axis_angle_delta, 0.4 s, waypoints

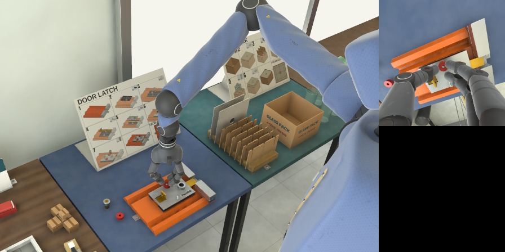R 674 -107 74, -1 -1 -100, -71 -71 1, 12, tips 0 -18 176, 15 17 178, -15 17 178. Base. Camera 73 862 1283, 37 -68 -64, -85 -52 7

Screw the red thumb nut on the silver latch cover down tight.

position: -0.3 0.1 0.0; rotation: 0.00 0.00 1.00 45.5; gripper: 1.2; thumb: 0.0 0.0 0.0; index: 0.0 0.0 0.0; middle: 0.0 0.1 0.0
base: -0.1 0.0 0.0
